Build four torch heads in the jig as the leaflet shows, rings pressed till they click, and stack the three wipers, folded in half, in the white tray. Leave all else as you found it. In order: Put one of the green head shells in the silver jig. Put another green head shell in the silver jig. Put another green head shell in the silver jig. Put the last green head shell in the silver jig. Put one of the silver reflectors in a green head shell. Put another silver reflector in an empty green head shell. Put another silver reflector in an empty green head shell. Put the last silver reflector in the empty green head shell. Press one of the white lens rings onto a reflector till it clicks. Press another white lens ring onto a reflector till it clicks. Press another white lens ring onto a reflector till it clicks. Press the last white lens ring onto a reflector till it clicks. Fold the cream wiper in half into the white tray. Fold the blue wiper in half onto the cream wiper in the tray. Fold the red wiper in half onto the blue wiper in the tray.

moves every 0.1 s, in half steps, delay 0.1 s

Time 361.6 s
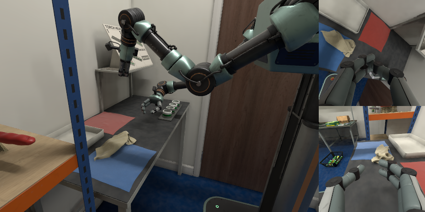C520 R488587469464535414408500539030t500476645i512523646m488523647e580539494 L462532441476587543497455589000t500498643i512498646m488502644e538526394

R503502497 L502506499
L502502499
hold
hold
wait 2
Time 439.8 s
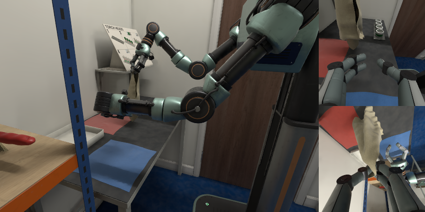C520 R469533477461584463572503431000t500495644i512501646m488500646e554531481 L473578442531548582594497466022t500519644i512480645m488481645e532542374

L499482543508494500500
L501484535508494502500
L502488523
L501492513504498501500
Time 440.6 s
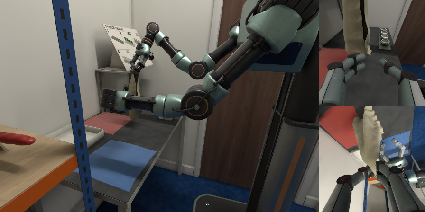C520 R469533477461584463572503431000t500495644i512501646m488500646e554531481 L472574453526542587596500471029t500524646i512478646m488477646e533542379

L504506507505500497500t500493498i500504499m500504499
L503512511511500497500t500497500i500502500m500503500
L504518516516500496500t500493498i500505499m500505499
L504522518518500494500t500487495i500510497m500510497
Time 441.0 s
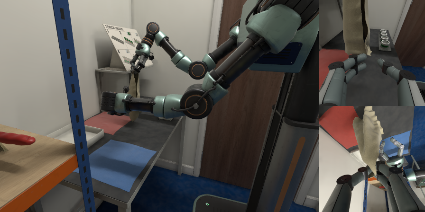C520 R469533477461584463572503431000t500495644i512501646m488500646e554531481 L472576455527538589596500471022t500519645i512481646m488480646e532541380

L503520519516500496500t500498500i500501500m500501500
L507516520514500495500t500505502i500497501m500497501
L507510519511500497500
L510504515507500498500
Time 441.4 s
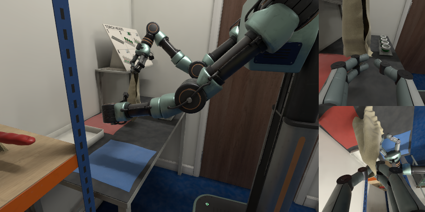C520 R469533477461584463572503431000t500495644i512501646m488500646e554531481 L473580459529525592596500471013t500515644i512484645m488484645e528537382

L510500515504498499500
L510500515504498499500
L512500516504500499500
L511496511
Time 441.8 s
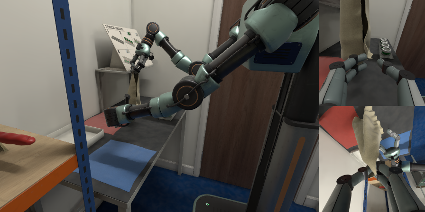C520 R469533477461584463572503431000t500495644i512501646m488500646e554531481 L474581463528520594596500471022t500520645i512481646m488481646e526535385

L512496507502500501500
L515494504502500499500
L518492503
L516492502502500501500
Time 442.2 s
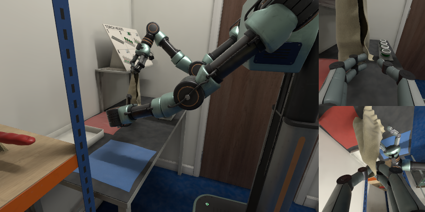C520 R469533477461584463572503431000t500495644i512501646m488500646e554531481 L476581465529518594596500471022t500520645i512481646m488481646e528536385

L514492504502500501500
L513492506
L511490505
L509488505
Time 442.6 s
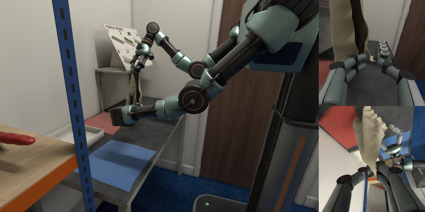C520 R469533477461584463572503431000t500495644i512501646m488500646e554531481 L479580466529518594596500471022t500520645i512481646m488481646e532539385

L509490506
L507492506
L506494502
hold
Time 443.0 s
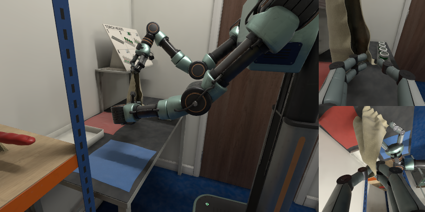C520 R469533477461584463572503431000t500495644i512501646m488500646e554531481 L480578467529517594596500471022t500520645i512481646m488481646e534541386

L502496499
hold
hold
L503498505
L504496509
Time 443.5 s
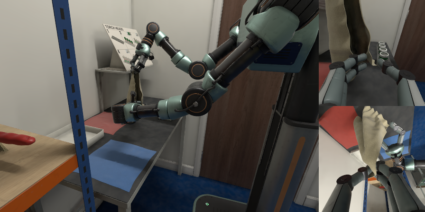C520 R469533477461584463572503431000t500495644i512501646m488500646e554531481 L480578467529517594596500471022t500520645i512481646m488481646e534541386

L504494516
L503492521
L503494519
L503494511
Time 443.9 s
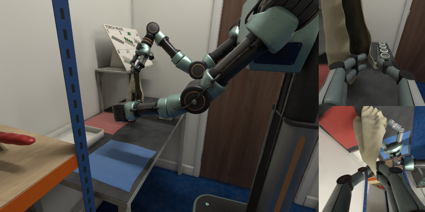C520 R469533477461584463572503431000t500495644i512501646m488500646e554531481 L480577471529517594596500471022t500520645i512481646m488481646e534540388

L503496503
hold
hold
L502498501
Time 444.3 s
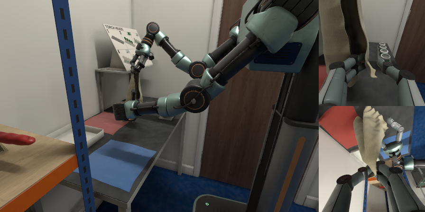C520 R469533477461584463572503431000t500495644i512501646m488500646e554531481 L480577472529517594596500471022t500520645i512481646m488481646e533539389

hold
hold
hold
hold
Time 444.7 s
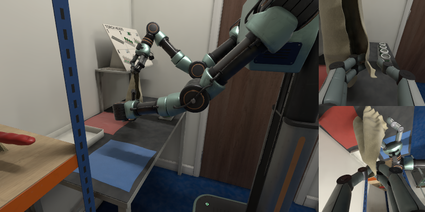C520 R469533477461584463572503431000t500495644i512501646m488500646e554531481 L480577472529517594596500471022t500520645i512481646m488481646e533539389

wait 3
Lt500497500i500501500m500502500
Lt500495500i500504500m500504500
Lt500495500
Lt500495500i500504500m500504500
